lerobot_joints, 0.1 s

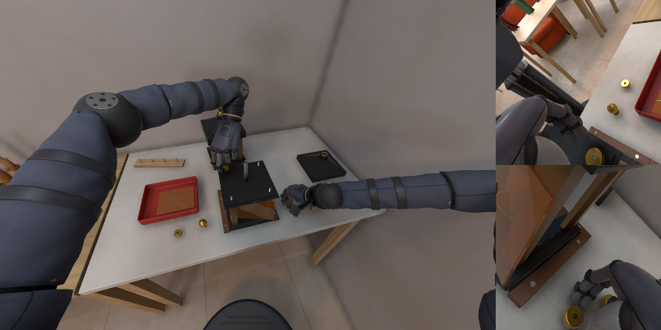R joints 91 51 -124 118 33 -40 71, 480 -163 16, -1 0 -100, 89 46 -1, 32, tips 15 23 124, 24 70 125, 7 70 125, -10 40 66, -21 40 60. L joints 102 6 -109 55 128 -115 -150, 529 79 207, 0 0 -100, 95 -31 0, 34, tips 15 -22 124, 24 -72 125, 6 -71 125, -10 -40 66, -21 -39 59. Torso joints 696. Base. Head 0 45. Camera 132 -1 590, 71 0 -70, 0 -100 0
{"right_j1.pos": 91.2, "right_j2.pos": 50.8, "right_j3.pos": -124.4, "right_j4.pos": 118.1, "right_j5.pos": 32.9, "right_j6.pos": -39.9, "right_j7.pos": 71.2, "right_grip.pos": 34, "right_thumb_x.pos": 14.8, "right_thumb_y.pos": 22.9, "right_thumb_z.pos": 124.2, "right_index_x.pos": 23.8, "right_index_y.pos": 70.5, "right_index_z.pos": 125.1, "right_middle_x.pos": 6.8, "right_middle_y.pos": 70.0, "right_middle_z.pos": 125.2, "right_ring_x.pos": -9.7, "right_ring_y.pos": 39.8, "right_ring_z.pos": 66.0, "right_little_x.pos": -21.2, "right_little_y.pos": 39.6, "right_little_z.pos": 59.5, "left_j1.pos": 101.8, "left_j2.pos": 6.0, "left_j3.pos": -109.5, "left_j4.pos": 54.9, "left_j5.pos": 128.3, "left_j6.pos": -114.8, "left_j7.pos": -149.6, "left_grip.pos": 36, "left_thumb_x.pos": 15.2, "left_thumb_y.pos": -22.1, "left_thumb_z.pos": 123.9, "left_index_x.pos": 23.7, "left_index_y.pos": -71.6, "left_index_z.pos": 125.1, "left_middle_x.pos": 6.2, "left_middle_y.pos": -71.3, "left_middle_z.pos": 125.3, "left_ring_x.pos": -9.9, "left_ring_y.pos": -40.1, "left_ring_z.pos": 65.7, "left_little_x.pos": -21.3, "left_little_y.pos": -39.3, "left_little_z.pos": 59.2, "t1.pos": 695.7, "forward.pos": 0.0, "left.pos": 0.0, "turn_left.pos": 0.0, "pan.pos": 0.1, "tilt.pos": 44.8}

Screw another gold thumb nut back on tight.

{"right_j1.pos": 90.9, "right_j2.pos": 50.7, "right_j3.pos": -124.2, "right_j4.pos": 117.9, "right_j5.pos": 32.4, "right_j6.pos": -40.0, "right_j7.pos": 71.6, "right_grip.pos": 26, "right_thumb_x.pos": 14.8, "right_thumb_y.pos": 27.3, "right_thumb_z.pos": 124.2, "right_index_x.pos": 23.8, "right_index_y.pos": 66.1, "right_index_z.pos": 125.1, "right_middle_x.pos": 6.8, "right_middle_y.pos": 65.1, "right_middle_z.pos": 125.2, "right_ring_x.pos": -9.8, "right_ring_y.pos": 39.8, "right_ring_z.pos": 65.6, "right_little_x.pos": -21.8, "right_little_y.pos": 39.6, "right_little_z.pos": 59.0, "left_j1.pos": 103.2, "left_j2.pos": 11.9, "left_j3.pos": -109.7, "left_j4.pos": 60.7, "left_j5.pos": 134.0, "left_j6.pos": -110.3, "left_j7.pos": -137.7, "left_grip.pos": 38, "left_thumb_x.pos": 14.6, "left_thumb_y.pos": -21.0, "left_thumb_z.pos": 123.9, "left_index_x.pos": 23.7, "left_index_y.pos": -73.2, "left_index_z.pos": 125.1, "left_middle_x.pos": 6.7, "left_middle_y.pos": -72.8, "left_middle_z.pos": 125.3, "left_ring_x.pos": -10.4, "left_ring_y.pos": -40.7, "left_ring_z.pos": 66.1, "left_little_x.pos": -21.1, "left_little_y.pos": -39.4, "left_little_z.pos": 59.2, "t1.pos": 696.0, "forward.pos": 0.1, "left.pos": 0.0, "turn_left.pos": 0.0, "pan.pos": 0.1, "tilt.pos": 44.9}
